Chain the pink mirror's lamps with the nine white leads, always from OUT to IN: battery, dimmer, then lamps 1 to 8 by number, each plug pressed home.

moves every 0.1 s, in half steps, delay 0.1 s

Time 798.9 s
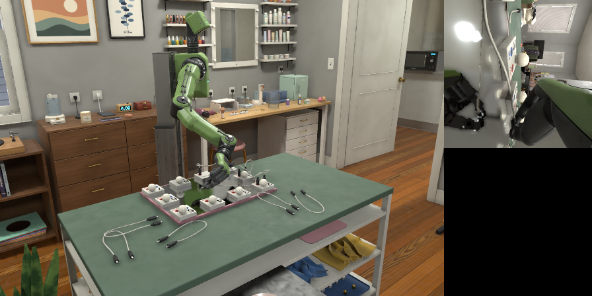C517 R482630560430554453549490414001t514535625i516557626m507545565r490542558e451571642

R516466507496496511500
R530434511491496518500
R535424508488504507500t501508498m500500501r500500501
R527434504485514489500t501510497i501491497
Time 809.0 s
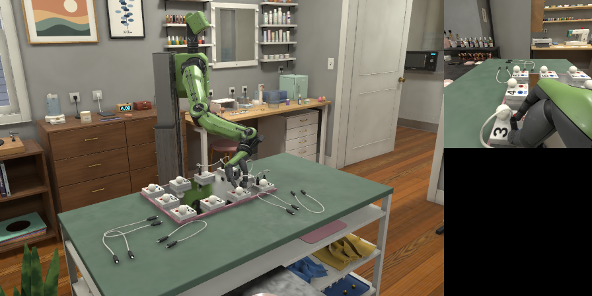C517 R513631560519581444410491457010t515529625i515565626m507543570r490541564e473580647

Rm499500502r500500501
Rm499500502
Rm500500502
Rm500500502
R500498500t500502499i500497499
R502498499t501506498i501493498r500500499
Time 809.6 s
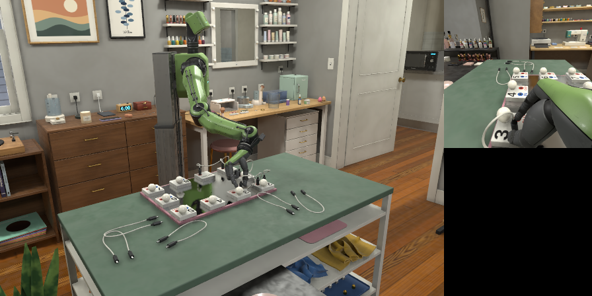C517 R513629560518581444410491458010t515529625i515565626m506543573r490541566e474580647

R502496499t500504500i500496500r500500501
Ri500497501r500500501
R501498502t500501501i500498501
Rt500504500i501494500
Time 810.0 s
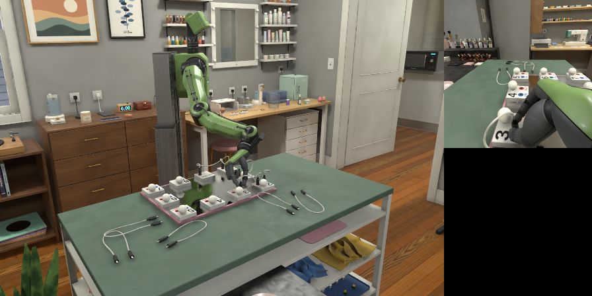C517 R513629560518581444410491458003t515533624i516560626m506543574r490541566e474579647

Rt500505500
Rt500504499i501495498
Rt501511496i502488495m500500498r500500498
Rt502518493i503481492m500500497r500500497
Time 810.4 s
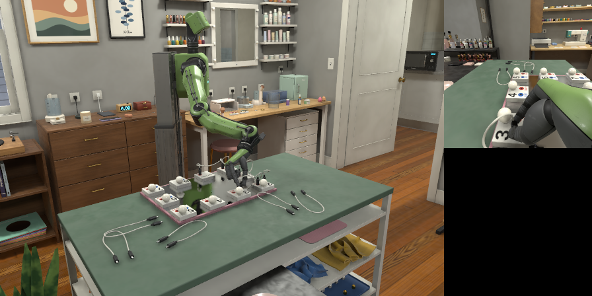C517 R513629560518581444410491458001t515534625i516558626m506543574r490541566e474579647

Rt502521492i503480492m500500497r500500497
Rm500500497r500500497
Rm500500497r500500497
Rm500500497r500500497
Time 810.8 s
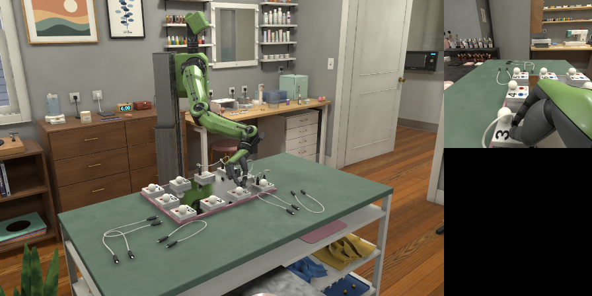C517 R513629560518581444410491458000t515535624i516556626m506544570r490541562e474579647

R500500500m500500497r500500497
hold
R500502500m500500497r500501497
R500504500500498500500
Rm500500497r500501498
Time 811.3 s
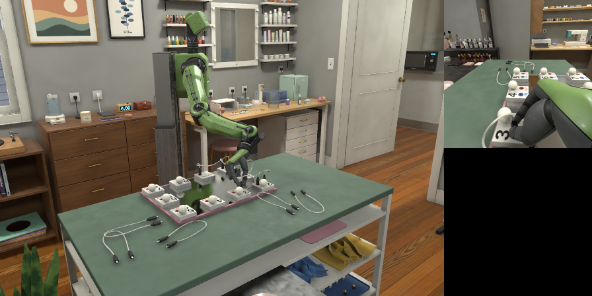C517 R513629560518581444410491458000t515535624i516556626m506544566r490541558e474579647

R500506500
Rm500501498r500501499
hold
hold
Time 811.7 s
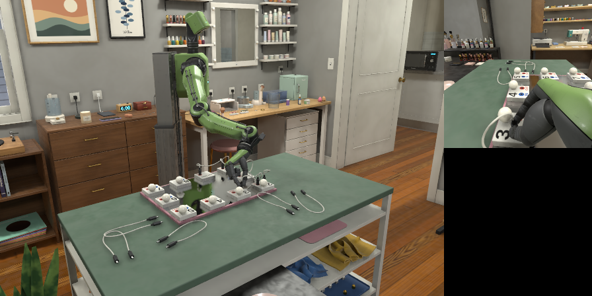C517 R513629560519581444410491457000t515536624i516556626m506544563r490542556e474579647

R498508501t503522491i504478490
R497510503t503523491
R497510503
R497510503
hold
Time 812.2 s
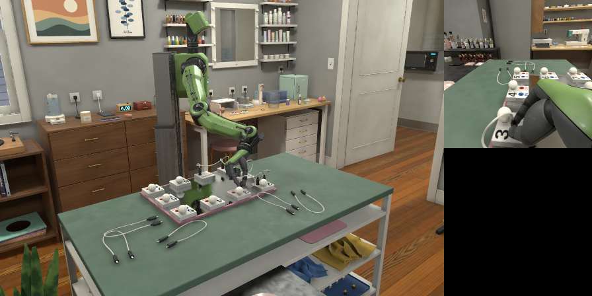C517 R513629560519580444410491457000t516536624i516556625m506545563r490543556e473580647

hold
R498512501t502525490i505476489
R496514501t502526489i505475488
R496516501
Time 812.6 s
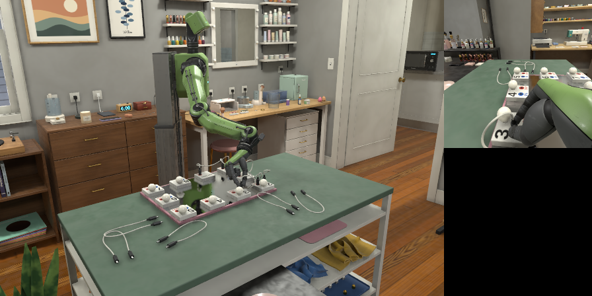C517 R513629560519580443410491457000t516536624i516556625m506545563r490543556e473580647

R497516503
R497516503
hold
hold
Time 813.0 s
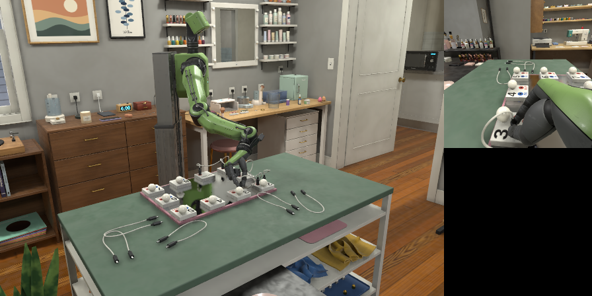C517 R513630560519580443410491457000t518536624i516556625m506545563r490543556e473580647

Rt499526489
Rt499527488i505473486
R498516501t500528487i506472485
R498518501503498500500i506471485
R497520503t499529487
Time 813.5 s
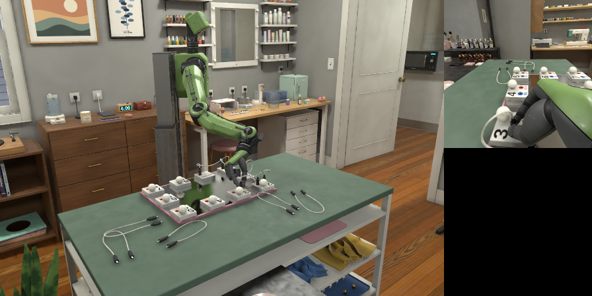C517 R513630560519580443410491457000t518536624i516556625m506545563r490543556e473580647

R498522504
hold
hold
R499508498501498502500
R500504497t499522491i504477490
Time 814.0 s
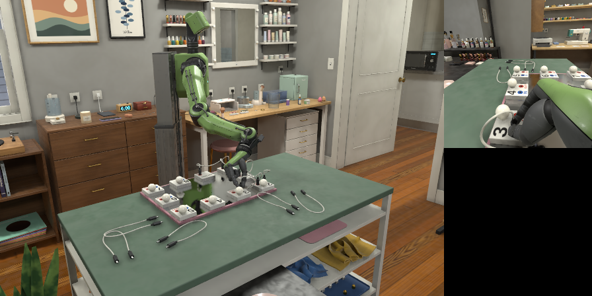C517 R513631561519580443411491456000t517536624i516556625m506545563r490543556e473580647

R500502497t499508498i501492498
Rt501499500i500501500
Rt500498500i499501500
Rt501497499i500503499
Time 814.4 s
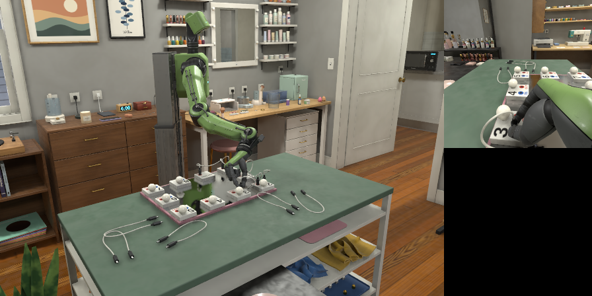C517 R513630561519580444411490456001t517535624i516558626m506545563r490543556e473580647

Rt500496499i499503499
Rt499493500i499508499m500499505r500498504
Rt498495501i499506500m500499504r500499505
Rm500499508r500499505
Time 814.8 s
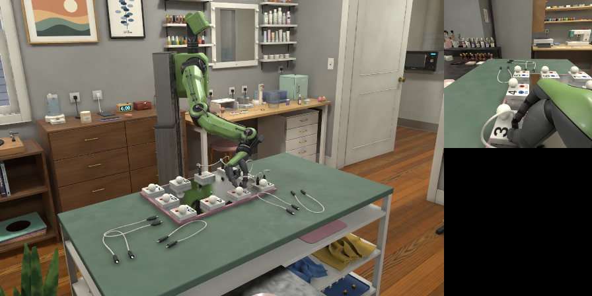C517 R513631560519581444411490456008t517530624i515562625m506544564r490542557e473580647

Rr500499506
R501498502m500501504
R499488506500502503500m500500502
R497476513497504505500m500500502r500500501
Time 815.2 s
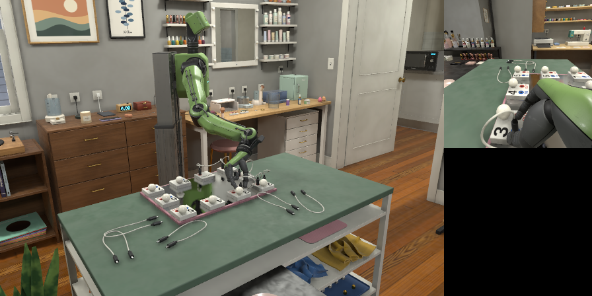C517 R513631560519581444411490456012t516527625i515566625m507543571r490540564e473580647

R494460524494506508500r500500501
R491450530492506512500m500500502
R497454513496492517500
R510464490500478518500
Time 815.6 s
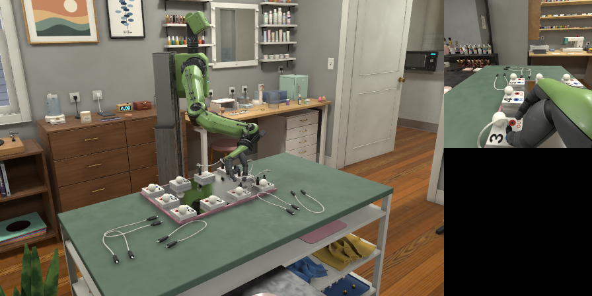C517 R512624564513579440410484459012t516527625i515566625m507543573r490540566e469579646

R515472474503470519500
R517478473501468520500
R514480473502466522500
R512480474501468523500
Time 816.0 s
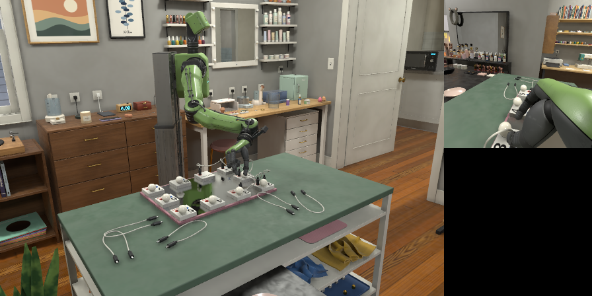C517 R514618561512581443422473444012t516527625i515566625m507543574r490540566e467575644

R510480474501468523500
R508482475498470523500
R506484476498470523500
R506484476498470525500
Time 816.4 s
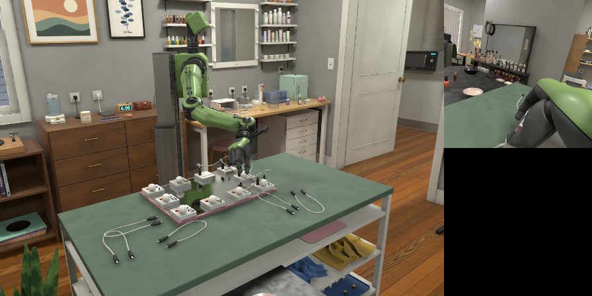C517 R516614556511584446442462428012t516527625i515566625m507543574r490540566e465572642

R506484476498470525500
R506482476496470524500
R506482476496472524500
R506480479495472525500
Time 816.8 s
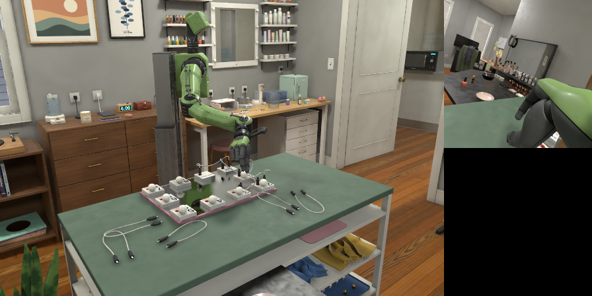C517 R517611551508584447466452419012t516527625i515566625m507543574r490540566e463568640

R506480479495472525500
R506482482495472525500
R506482482493472526500
R506484482493472526500
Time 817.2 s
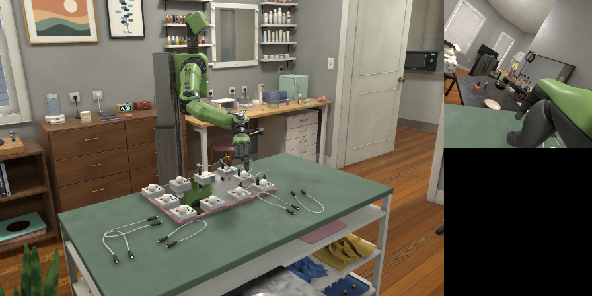C517 R518607546503584445492446416012t516527625i515566625m507543574r490540566e461565639

R506484482493472526500
R506486485493474526500
R505488488493474526500
R505488488492472525500
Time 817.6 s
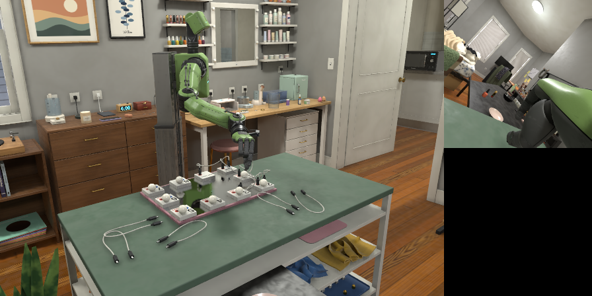C517 R519604542498581442519443420012t516527625i515566625m507543574r490540566e460561638

R504492489492472525500
R502496490493474526500
R501498492492474528500
R501498492492474528500
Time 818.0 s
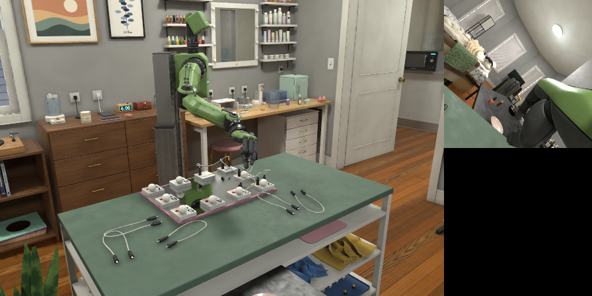C517 R520602540495577437544445429012t516527625i515566625m507543574r490540566e459559637

R499500493492474528500
R498502494490474526500
R501502494490474526500
R501500494490474526500
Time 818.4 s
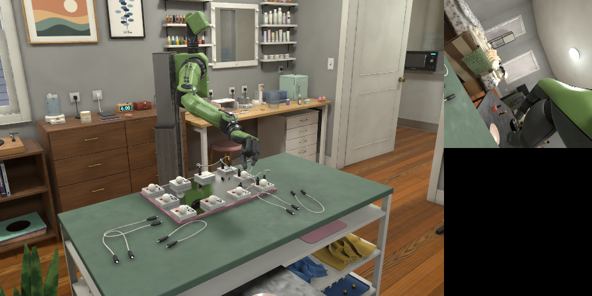C517 R520602538492572431567452443012t516527625i515566625m507543574r490540566e458557636

R498502494489474525500
R496500495488474526500
R495502497488474526500
R495500497488474526500
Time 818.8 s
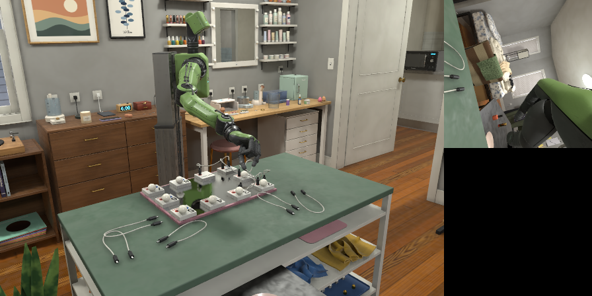C517 R519602536493565424584463460012t516527625i515566625m507543574r490540566e458556636

R493502498486474524500
R493502498486474524500
R492504499486474524500
R490504500486474524500
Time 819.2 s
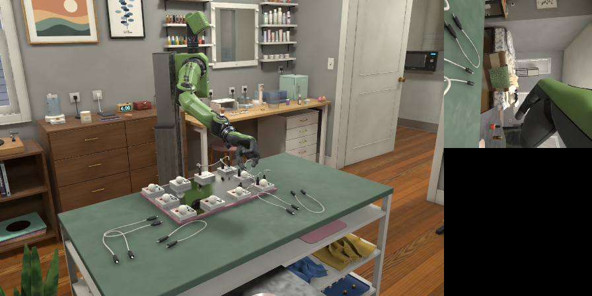C517 R518602536497557418595476480012t516527625i515566625m507543574r490540566e457556636

R490504500485474523500
R488502502485474523500
R488500502484474521500
R488498502484474521500
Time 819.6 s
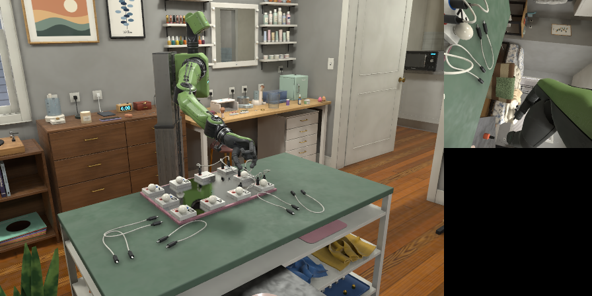C517 R517602535504548412600492500012t516527625i515566625m507543574r490540566e457555636

R494498502490484513500
hold
hold
R500500500500500500500
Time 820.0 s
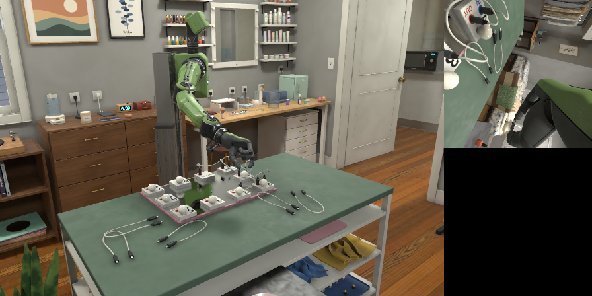C517 R515602535510542410599502512012t516527625i515566625m507543574r490540566e456555636

hold
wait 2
B500500507
B500500516
B500500519
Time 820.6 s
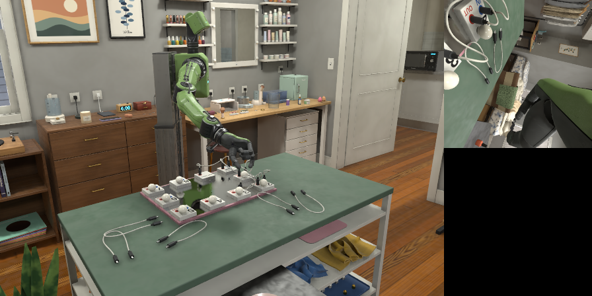C517 R516602536510542410599502513012t516527625i515566625m507543574r490540566e457555636

B502500512
B512500509
B527500516
B543501526
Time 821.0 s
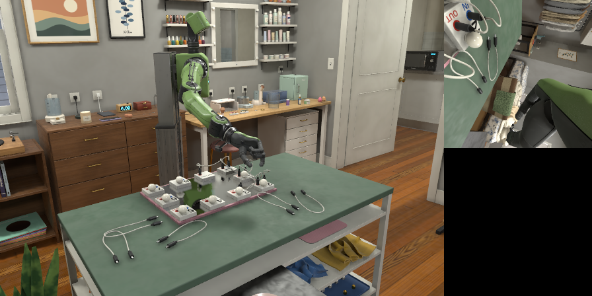C517 R526602539514542410599502516012t516527625i515566625m507543574r490540566e463555636

R517502504 B552502534
B555502535
B549501530
R492496499499500498500 B538501522
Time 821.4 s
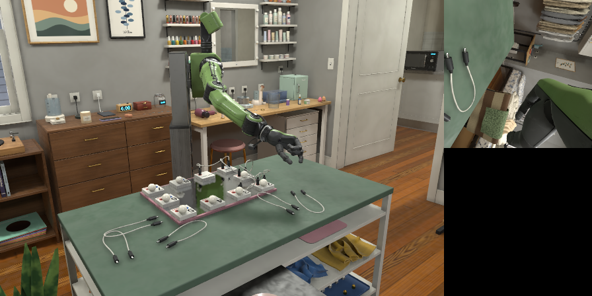C517 R567602547522542412597503525012t516527625i515566625m507543574r490540566e494555639

B521500513
R490498498
hold
hold
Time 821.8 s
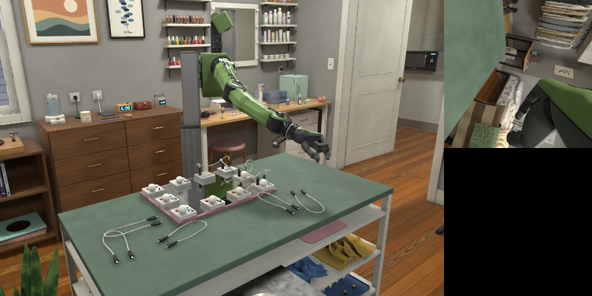C517 R586602552526542413596503529012t516527625i515566625m507543574r490540566e510555641

hold
hold
hold
hold
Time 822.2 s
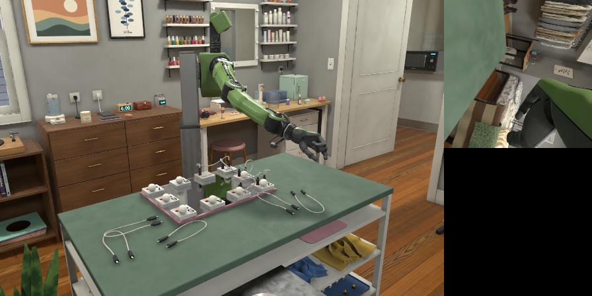C517 R585602552526541413596502529012t516527625i515566625m507543574r490540566e509555641

R497504503501500502500
R490528516511502507500
R480554529522504511500
R473572536525506511500
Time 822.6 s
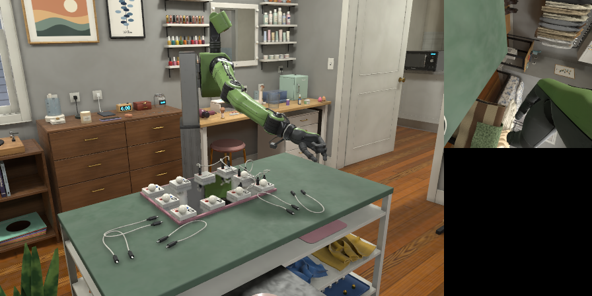C517 R584604553525544414596503529012t516527625i515566625m507543574r490540566e509555640

R465580537523510509500
R465580537522510505500
R467570535519510505500
R475550526515508503500
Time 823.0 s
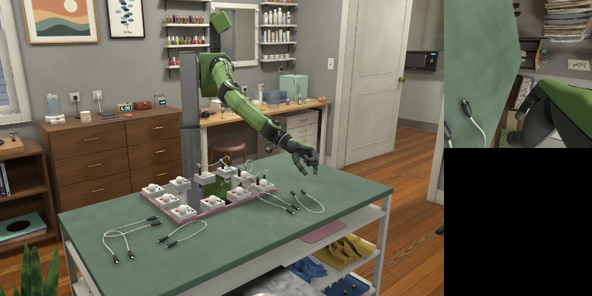C517 R577621560517559421597504524012t516527625i515566625m507543574r490540566e505556640

R481532518510506502500
R490516510
hold
hold
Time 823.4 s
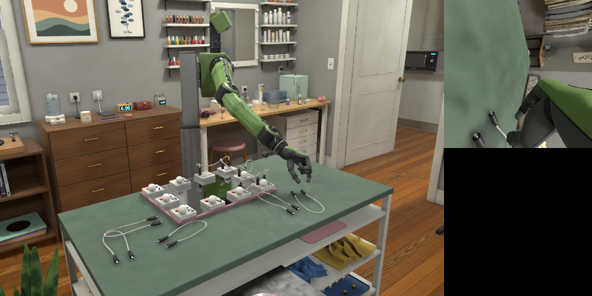C517 R573629565513565425598504520012t516527625i515566625m507543574r490540566e503557641

hold
R497514497496500495500t499502500
R496530495494500492500t500507498i501495499m500500499r500500499
R497546500492500491500t499504500i500497500m499500500r499500500
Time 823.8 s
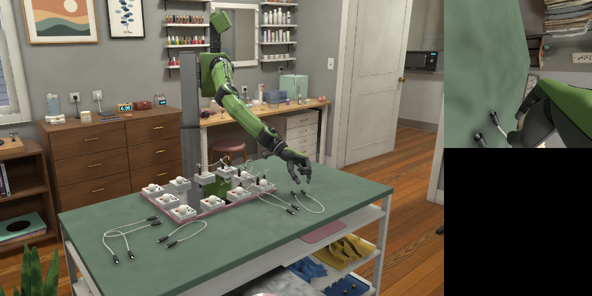C517 R573631564514564424598503520011t515528625i515566625m507543574r490540566e502559641

R504548502491502492500t500502500i500498500r499500500
R504544505492502494500t501505499i501495499m500500498r500500499
R504530505t500501500i500499500m500501500r501500500
R503514503t500505499i500496499m500501499r501500499
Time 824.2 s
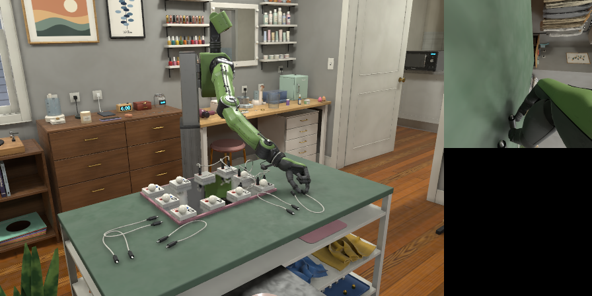C517 R573639565516559421598499519003t515534624i516561624m506543573r490540565e504572646

Rt500499500i499501500m500500501r500500501
R500504500500500500500t501504499i500496499m500500499r500500499
Rt501508498i501492498m500500497r500500497
Rt502510497i502491497m500500497
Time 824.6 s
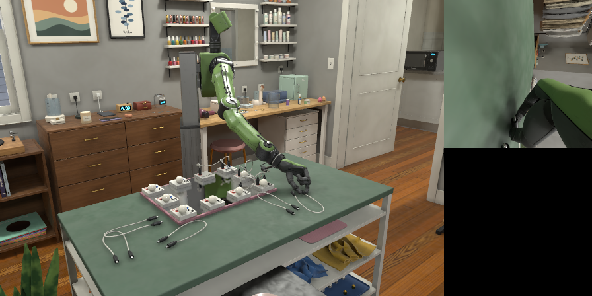C517 R574640565517558420598498519001t514535623i516560624m506544573r490540565e505574647

Ri502491497m500500497r500500497
Rm500500497r500500497
Rm500500497
Rm500500497r500500497
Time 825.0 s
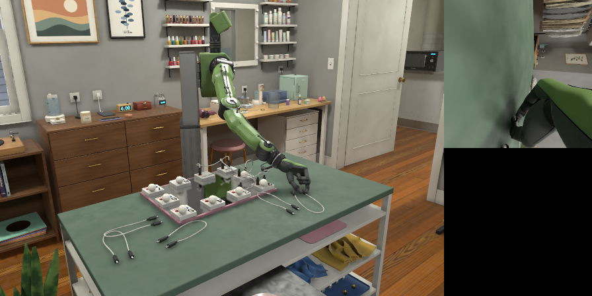C517 R574640565517558420598498519000t515537623i516559624m506544568r490540560e505574647

Rm500500497r500501497
Rm500500497
hold
Rm500501498r500501499
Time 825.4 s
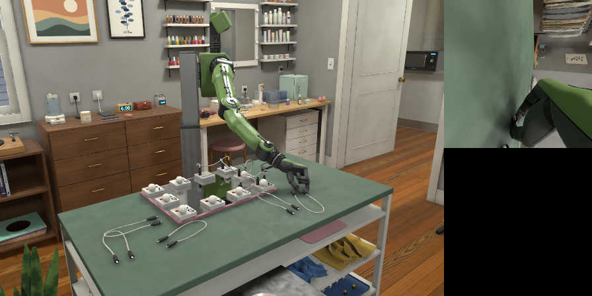C517 R574640565517558420598498519000t515537623i516559624m507544564r490541557e505574647

hold
R497500500
R497490500504500502500r499501499
R497478500505498503500
R500466500504498505500t500506498i500493498
R498468501504498505500t500502499i500496499
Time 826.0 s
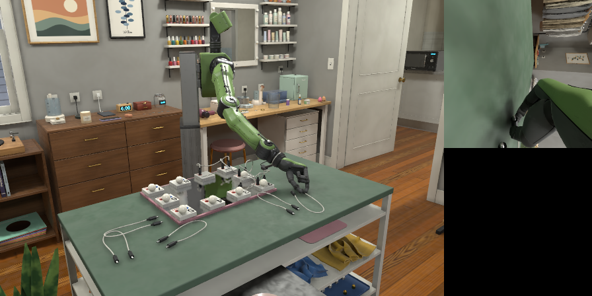C517 R574638565516560422598499520000t515537623i517559624m507545563r489543556e504572646

R501474502504500505500t500501500i500498500m500500501r500500501
R500486500503500503500m500500502r501499502
Rt501503500
R498500501i500497499
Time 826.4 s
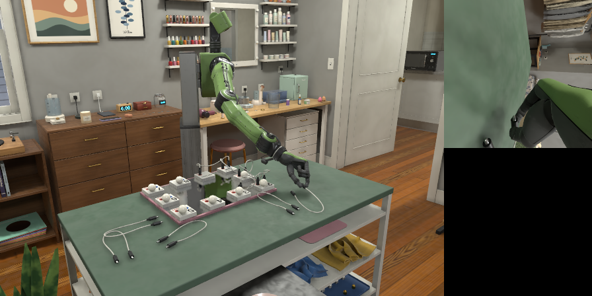C517 R574633565515562423598501520001t515536623i516560625m507545564r490543557e502565643

Ri500496499r500500501
Rt500504499m500499501
hold
R502498499
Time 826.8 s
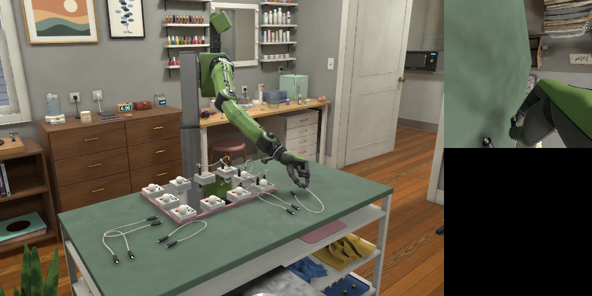C517 R573633565515562423598501520001t515536624i516559625m507544565r490542558e502565643

R503494497497502503500i501496499
R505490496494504505500
R507486496491506505500
R508482494489508506500
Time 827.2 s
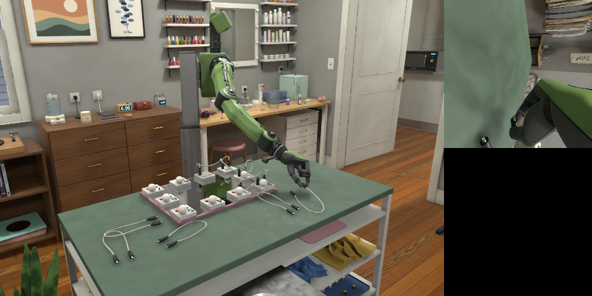C517 R574632564513561422598503519000t515536624i516559625m507544566r490542558e502564643

R508480494488510507500
R508474494485512510500
R509468495481514511500
R510460497478516511500
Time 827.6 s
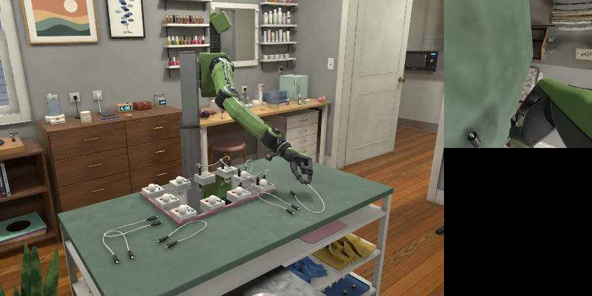C517 R575628563505554416599510512000t515536624i516559625m507544566r490542558e503561642

R508454501476520512500
R505446503475520510500
R504440507474522509500
R502434509472522507500t500505499i500495499
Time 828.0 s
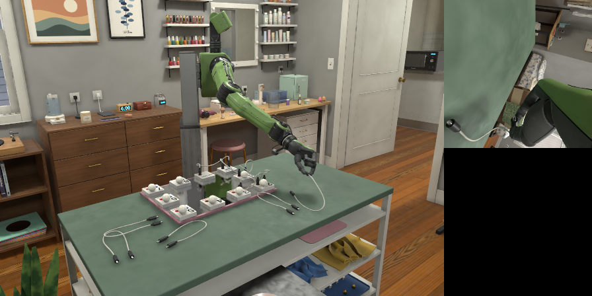C517 R576618562489540409598518497000t515536624i516559625m507544566r490542558e505555640

R500430510473524505500t500504499i500496499
R500424510473524502500i500495499
R502420512473524499500t501505498i501494498
R502412512473524496500
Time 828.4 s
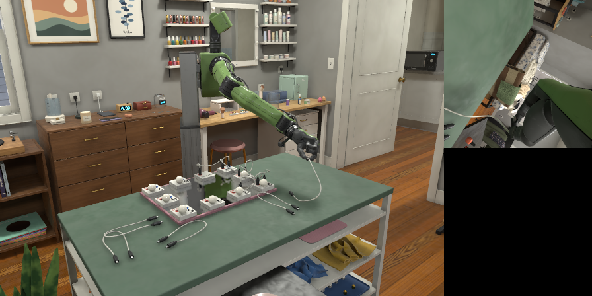C517 R576604564473522406595519477000t515536624i516559625m507544566r490542558e508549639

R500406513474524493500t501507498i501493498m500501499
R502400512475524489500t501506499i501495499
R502396512479524487500t501507498i501494498r500500499
R502394512479522484500t500508498i501492497m500500499
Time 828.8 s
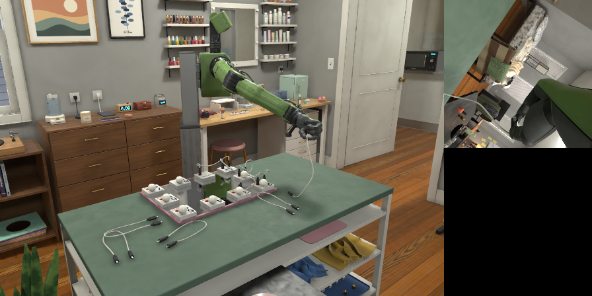C517 R576584566458507409591509459000t515536624i516559625m507544565r490542558e512542639

R503394510481518480500t500509497i501491496r500501498
R506394508481514477500t501510497i502490497m500500499
R509396508482510476500t501509497i501492497
R516400507484506474500t501505499i500496499
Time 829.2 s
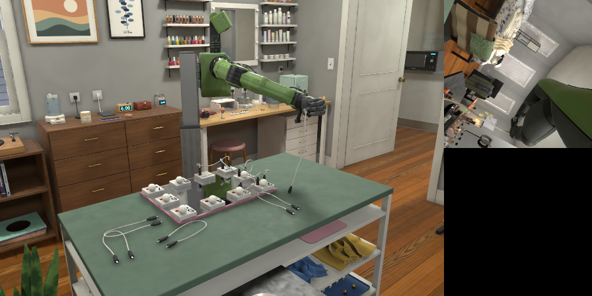C517 R577563568447502415584491447000t514536624i516558624m507545564r490543556e515536639

R522402508487500475500t501504499r500500501
R526404507488496473500m500500501r500499501
R531406506488490473500m500500502r500499502
R539410507491484474500
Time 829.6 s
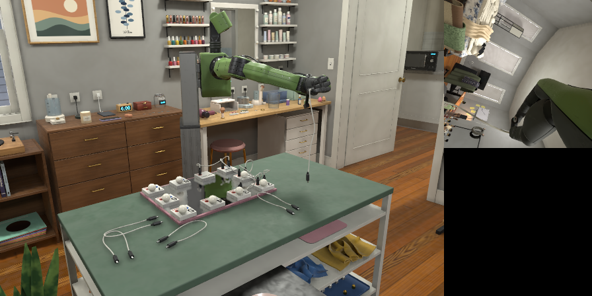C517 R581542569446503416580470448001t515536624i516559625m507545564r490543557e518527640

R545412507491480474500
R547416510492478475500
R549424512493476479500
R544436513496476483500
